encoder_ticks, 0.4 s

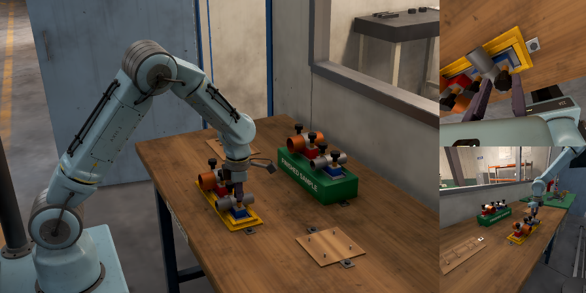R joints 8 33 21 109 -30 47 -156, 535 59 90, 0 0 -100, -23 -97 0, 36. Torso joints 531. Base. Camera 99 -1048 774, 30 86 -41, 93 -35 -6
2143,2422,2285,3293,1710,2587,272,36,531,0,0,2048

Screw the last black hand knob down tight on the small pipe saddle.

2157,2430,2311,3286,1685,2596,188,36,531,0,0,2048
